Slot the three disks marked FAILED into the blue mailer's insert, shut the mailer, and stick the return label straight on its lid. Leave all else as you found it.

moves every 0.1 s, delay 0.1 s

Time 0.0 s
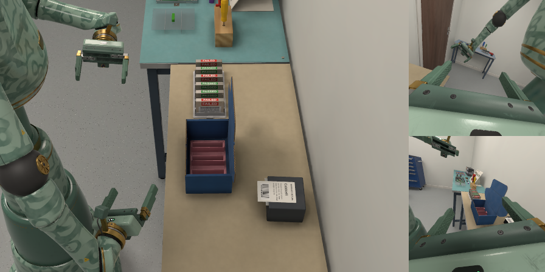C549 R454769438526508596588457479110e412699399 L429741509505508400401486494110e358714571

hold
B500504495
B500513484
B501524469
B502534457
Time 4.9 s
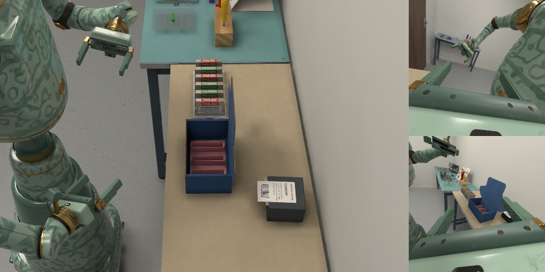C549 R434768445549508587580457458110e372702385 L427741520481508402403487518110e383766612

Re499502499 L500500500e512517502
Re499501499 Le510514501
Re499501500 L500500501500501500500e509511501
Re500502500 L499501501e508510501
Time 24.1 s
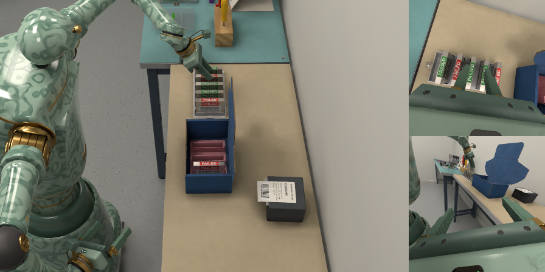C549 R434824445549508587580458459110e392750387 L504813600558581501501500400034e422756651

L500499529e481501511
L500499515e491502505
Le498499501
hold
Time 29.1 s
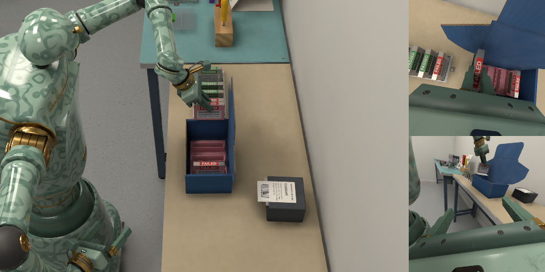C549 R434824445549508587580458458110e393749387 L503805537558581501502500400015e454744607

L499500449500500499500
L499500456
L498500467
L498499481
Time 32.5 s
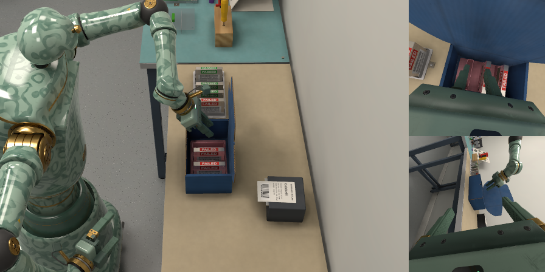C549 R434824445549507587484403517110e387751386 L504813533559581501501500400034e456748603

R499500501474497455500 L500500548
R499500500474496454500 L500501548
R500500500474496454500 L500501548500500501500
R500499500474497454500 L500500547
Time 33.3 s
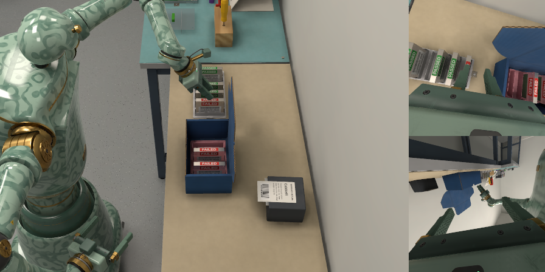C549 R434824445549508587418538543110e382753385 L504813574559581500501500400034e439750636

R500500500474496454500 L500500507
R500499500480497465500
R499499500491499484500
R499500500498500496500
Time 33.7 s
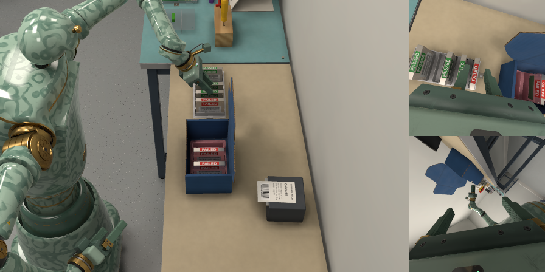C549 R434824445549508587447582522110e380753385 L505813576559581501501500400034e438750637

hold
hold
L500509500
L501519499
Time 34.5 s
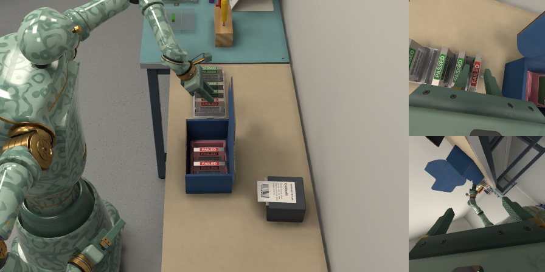C549 R434824445549508587447582522110e380753385 L505828576558581501501500400034e441758635

L499511500
Le501499499
hold
hold
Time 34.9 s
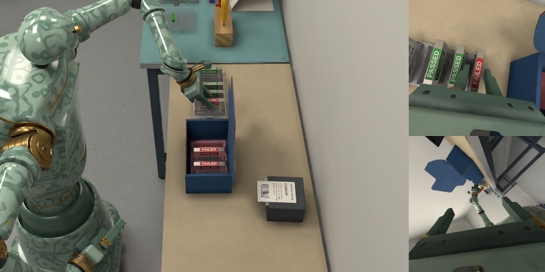C549 R434824445549508587447582523110e380753385 L505830576559581501501500400034e441759635

R500499500500500500460 L500499500500500500466
R500500500500500500460
R499500500500500500460
R499500500500500500460
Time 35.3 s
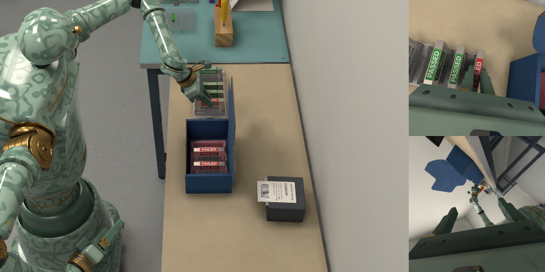C549 R434824445549508587447582523068e380753385 L505830576559581501501500400015e441759635

R499499500500500500466
hold
R500499501 L500498500
R504497502498498498500e497501500 L500489500
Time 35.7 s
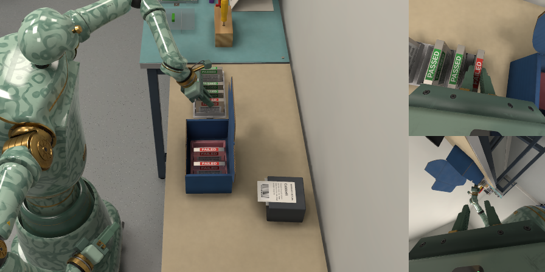C549 R434824445549508587447582523034e380753386 L505830576559581501501500400015e441759635

R508495503496495495500 L500477500
R511492504495491492500 L499464500
R514489506493489490500 L499454499
R517488507492488489500 L500451492
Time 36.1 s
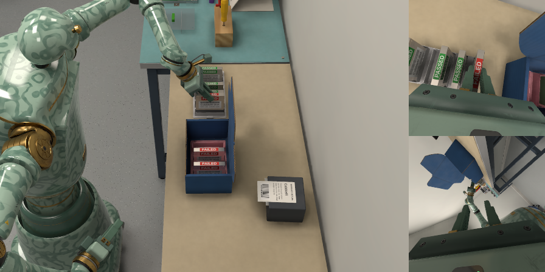C549 R438821447541509591453588512034e380754385 L505819576559581501501500400015e439752636

R517488507492488489500 L500456483e503475489
R517488506492488488500 L499473468e513481478
R517488506492488488500 L498489455e522488466
R517489506492488489500 L498499450e525494460
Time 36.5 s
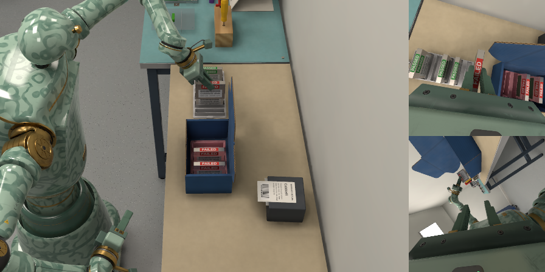C549 R447815450523516596471595491034e383757385 L505804562558581501501500400015e444744627

R516489506492489489500 L497501449e523496458
R514490505493490491500 L497502449e521499456
R511491504494492492500 L497501452e517499457
R508494503496494494500 L497501462
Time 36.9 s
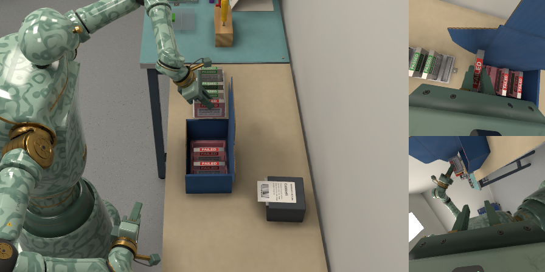C549 R453811453511524596488597477034e386761385 L504805540558581501501500400015e453743607

R506495502497496496500 L498500473
R503497502 L499500487
R500499501500499499500
hold
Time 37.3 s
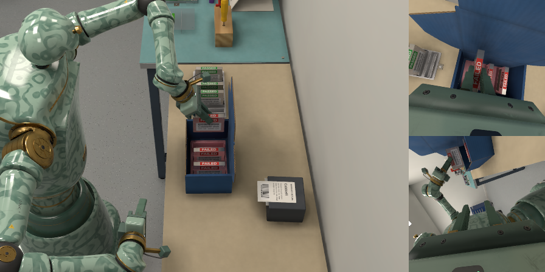C549 R455810453508527596493596474034e388763385 L503805533558581501501500400015e455743601

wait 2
L499499500
hold
R499499501
hold
R499499500
hold
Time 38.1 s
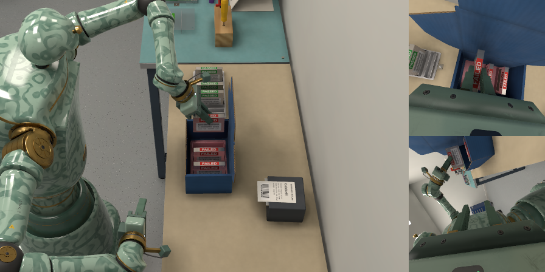C549 R455810453508526596493596474034e388763385 L503806533558581501501500400015e455743601

hold
L500508500
L501520500
L501531500
L500536500
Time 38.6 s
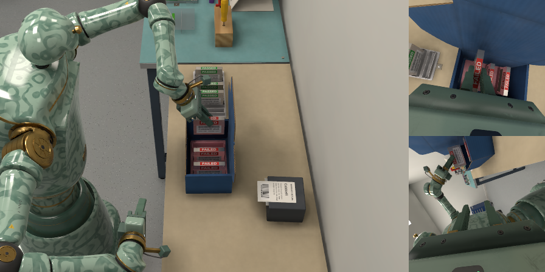C549 R455810453508526596493596474034e388763385 L504812533559581501501500400015e457748600

L499535500500500499500
L499529500
L499523500
L499517501
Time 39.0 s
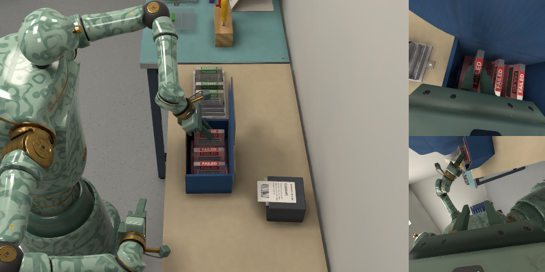C549 R455810453508526596493596474034e388763385 L504827532559581501501500400015e459757598

L499509501
hold
hold
hold
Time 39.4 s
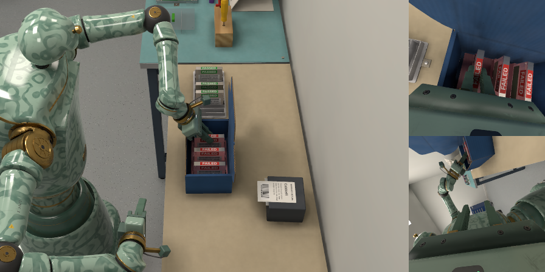C549 R455810453508526596493596474034e388763385 L504830533559581500501500400015e459758598

L499501500500500500519
hold
hold
hold
R501498501499499499500 L499494500
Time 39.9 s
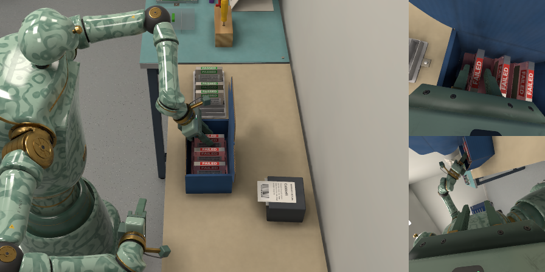C549 R455810453508526596493596474034e388763385 L504830533559581501501500400034e459759598

R504497501498497497500 L499484500
R507495502497495496500 L500470501
R509494503496494494500 L500458502501502501500e494470505
R512492504494492492500 L500457504501506502500
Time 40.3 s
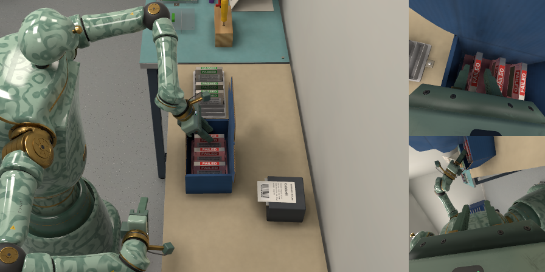C549 R457808454504529595499596471034e391766385 L504821533559581500501500400034e457750600

R515490505493490490500 L499466507502512503500
R517490506492488489500 L500475509503516503500
R518489506492488489500 L500480510503517503500
R518489505492488489500 L500482510503518503500
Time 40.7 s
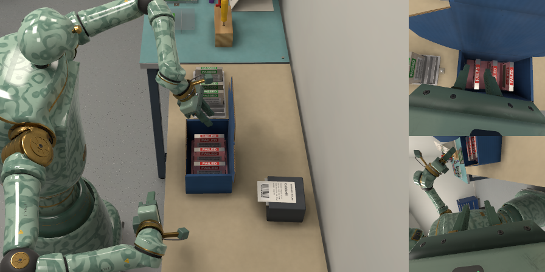C549 R465804456493541591522589461034e400774387 L504806537554583491478504403034e453743609

R518489505492488489500 L499483510502518503500
R518489505492488489500 L499484511502517504500
R518489505491488489500 L499484511503517504500
R518489505491488488500 L499483510503517503500
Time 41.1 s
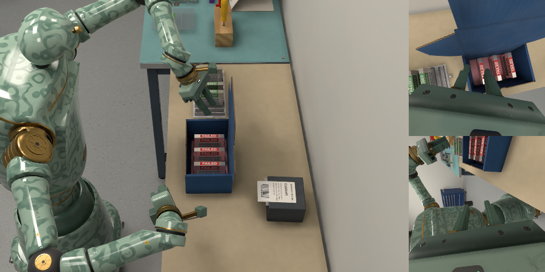C549 R473800458485553584541580457034e414779392 L504799541547586482456506411034e449741617

R518490504492488488500 L499483511503517503500
R519490504492488489500 L498483511503518503500
R519489504492488489500 L498483511503518503500
R519489505492488488500 L498484511503517504500
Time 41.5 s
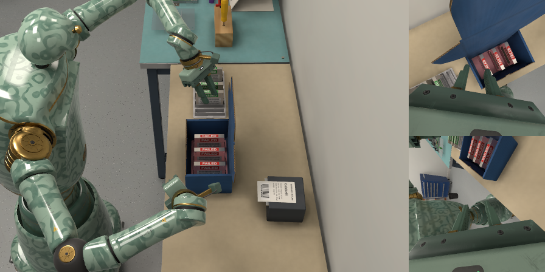C549 R481795460481566573562566457034e427776398 L503792545538589475433508426034e446739622

R519489504492488488500 L499484511503517504500
R520489504492488489500 L500485511503518503500
R520489504492489489500 L503487511503518503500
R520489504491489488500 L507491511503517503500
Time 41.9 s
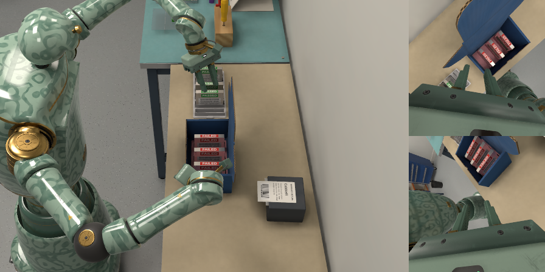C549 R490791461480577561580548464034e437769406 L503785550525592471416507447034e444738623

R520489503491488488500 L512495510503517503500
R520489503492488489500 L517498509503517503500
R520489504492488489500 L520501509503518503500
R520488504492488488500 L521502509503518503500
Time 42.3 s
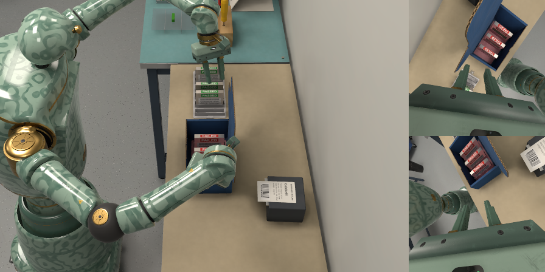C549 R499786463485587547592530475034e445760414 L509784555513595471404504471034e448738617

R521488504492488488500 L522503510503517502500
R521488504492488489500 L519502508503515501500
R521489505492489489500 L515501506503511501500
R522495512493490490500 L509500504502507501500
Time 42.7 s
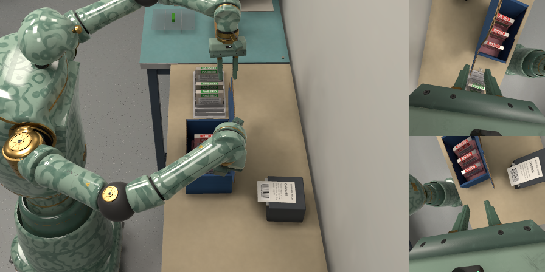C549 R509781465493594533599511491034e450751423 L518785559502596473400501495034e453740605

R524505522494492492500
R522511527496495495500
R516513525
R508510516
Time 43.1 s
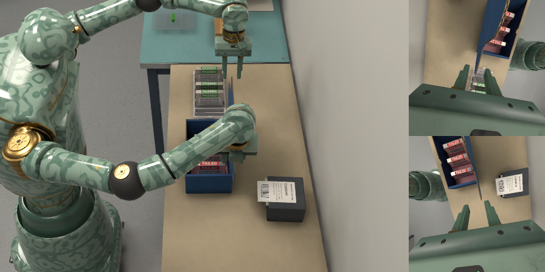C549 R520784475499597526600501501034e456750435 L520785560500597474400500499034e454740603

R502504506
hold
hold
hold
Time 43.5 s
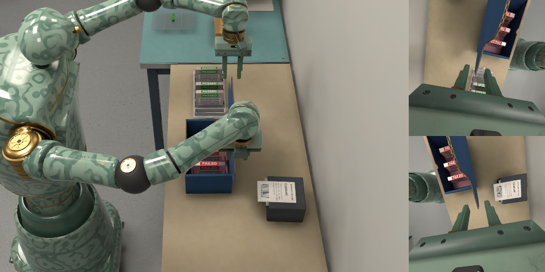C549 R520785477499597526600501501034e456751437 L520785559500597474400500499034e454740603

R500507503 L499507499
R501514505500500499500 L499514498
R501520507500499499500 L500520497
R500523507 L500522496
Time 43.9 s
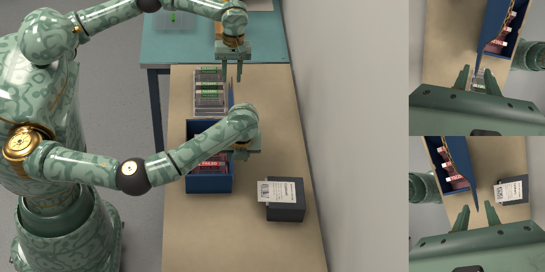C549 R521791479500597526600500501034e457755436 L520791558500597474400500499034e455743604

R500521506 L499520496
R500516504 L499515496
R499508503 L499508498
R499502501
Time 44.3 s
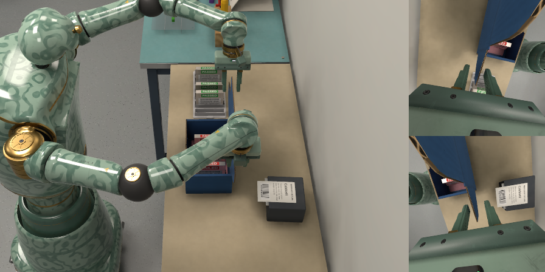C549 R521798481500597526600500502034e457759436 L520798557500597474400500499034e455746604

hold
L499500500500499500500
hold
hold
R499499500500500500466 L499499500500500500466
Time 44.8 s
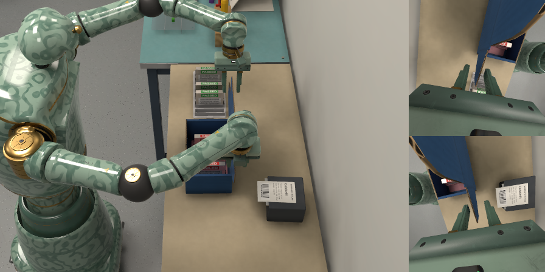C549 R521799481500597526600500502034e457759436 L520798557500597474400500498034e455746604

hold
hold
L500499500
R500499500500501500500
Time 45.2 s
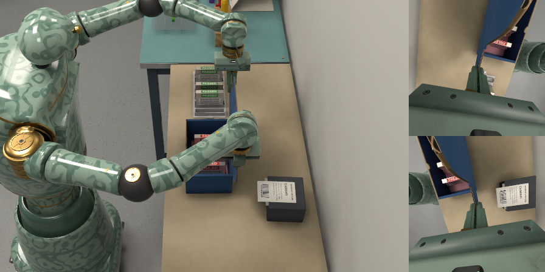C549 R521799481499597526600500502002e457759436 L520798557500597474400499498002e455746604

R499499500500504500500 L498499499500496499500
R497499500500508499500 L496499499500491499500
R495499500500513499500 L494499499500487499500
R493499501500517499500 L493499499500484500500
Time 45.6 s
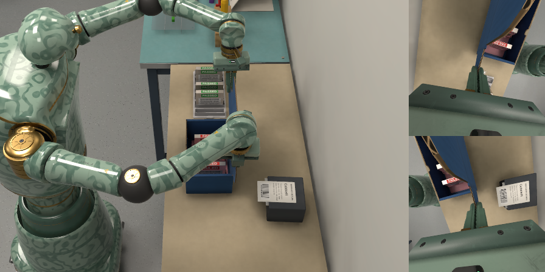C549 R520799481502597526599500490002e456760433 L519798557504597475401500486002e454745608

R493500501500519500500 L493499498500482500500
R493500502500519500500 L493499498500481500500e495495510
R493500503500519500500 L493499497500481500500e494492508
R493500503500519500500e497511494 L493500497500481500500
